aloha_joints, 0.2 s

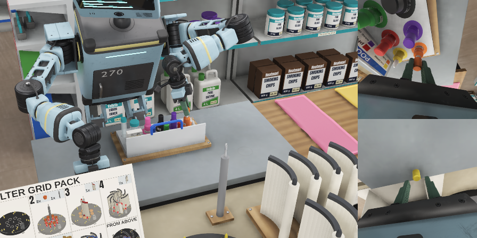R joints 115 32 -90 66 -103 72 -144, 703 -254 46, 31 1 -95, 0 100 1, 39. L joints 146 35 -115 133 91 -85 153, 388 189 97, 15 27 -95, -87 50 0, 20. Torso joints 375. Base. Camera 1914 -425 1142, -78 30 -55, 34 94 2
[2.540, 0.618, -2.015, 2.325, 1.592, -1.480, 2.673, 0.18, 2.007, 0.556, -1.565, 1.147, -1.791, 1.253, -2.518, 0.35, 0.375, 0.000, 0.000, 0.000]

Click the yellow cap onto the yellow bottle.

[2.509, 0.611, -2.034, 2.329, 1.549, -1.466, 2.694, 0.09, 1.996, 0.553, -1.567, 1.142, -1.797, 1.241, -2.518, 0.35, 0.375, 0.000, 0.000, 0.000]
